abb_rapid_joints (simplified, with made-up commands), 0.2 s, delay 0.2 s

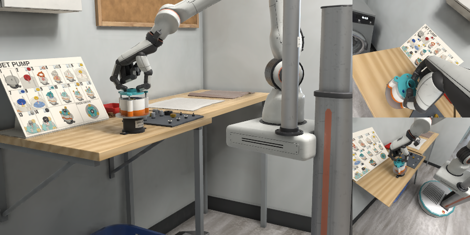R joints -48 -2 119 -25 31 18, 436 404 994, 1 1 -100, 82 57 2, 17, tips 24 40 154, 25 91 156, 9 64 89, -14 61 79, -32 60 72. Torso joints 462. Base. Camera -777 1357 1174, 71 -68 -18, -70 -72 -2
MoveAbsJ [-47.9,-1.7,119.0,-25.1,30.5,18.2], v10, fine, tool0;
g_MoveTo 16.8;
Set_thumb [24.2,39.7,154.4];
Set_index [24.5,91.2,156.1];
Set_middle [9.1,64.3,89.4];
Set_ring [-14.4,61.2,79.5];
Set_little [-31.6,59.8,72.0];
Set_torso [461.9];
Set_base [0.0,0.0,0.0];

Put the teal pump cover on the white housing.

MoveAbsJ [-47.9,-1.0,119.9,-25.7,28.8,19.8], v60, fine, tool0;
g_MoveTo 1.7;
Set_thumb [25.1,46.9,152.2];
Set_index [25.6,84.3,153.6];
Set_middle [9.1,64.4,89.4];
Set_ring [-14.5,61.5,79.2];
Set_little [-31.0,59.8,72.2];
